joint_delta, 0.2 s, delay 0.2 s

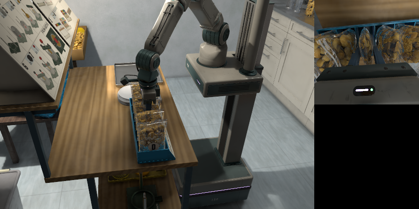R joints -42 43 3 88 -4 49 48, 471 402 123, 1 -1 -100, -2 -100 1, 35. Torso joints 594. Base. Camera 601 1286 747, -16 -82 -55, -98 18 1

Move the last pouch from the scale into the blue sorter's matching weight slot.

R501500501500499500496515 B500500500
